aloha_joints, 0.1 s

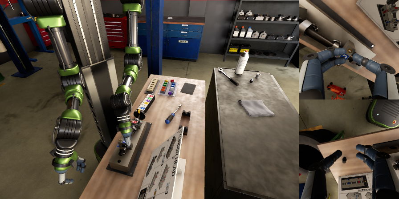R joints 24 -3 99 -28 -66 -134, 443 -432 941, 0 1 -100, -42 91 0, 35, tips 0 -27 146, 12 25 147, -12 25 147. L joints -48 13 76 -17 -53 -153, 454 -160 926, 0 0 -100, 89 -46 0, 14, tips 0 16 130, 12 -16 131, -12 -14 130. Torso joints 804. Base. Camera 907 -402 1599, -59 52 -62, 68 73 -2
[-0.843, 0.232, 1.334, -0.295, -0.919, -2.677, 0.11, 0.000, 0.016, 0.130, 0.012, -0.016, 0.131, -0.012, -0.014, 0.130, 0.415, -0.051, 1.719, -0.481, -1.155, -2.334, 0.27, 0.000, -0.027, 0.146, 0.012, 0.025, 0.147, -0.012, 0.025, 0.147, 0.804, 0.000, 0.000, 0.000]

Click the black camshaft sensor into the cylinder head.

[-0.833, 0.185, 1.470, -0.317, -1.023, -2.642, 0.11, 0.000, 0.016, 0.130, 0.012, -0.016, 0.131, -0.012, -0.014, 0.131, 0.345, 0.068, 1.528, -0.594, -1.216, -2.088, 0.28, 0.000, -0.027, 0.146, 0.012, 0.025, 0.147, -0.012, 0.025, 0.147, 0.804, 0.000, 0.000, 0.000]
